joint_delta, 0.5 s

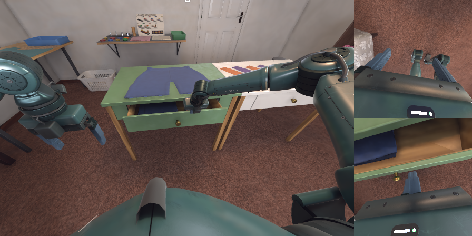R joints 103 31 -123 90 -107 51 -111, 594 -167 138, 46 -1 -89, 0 -100 1, 0. L joints 88 62 -73 125 98 -103 64, 359 240 262, 1 0 -100, 0 -100 0, 110. Torso joints 204. Base. Head -9 43. Camera 111 -12 555, 72 -11 -68, -15 -99 0

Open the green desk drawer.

R432419567178750594155500
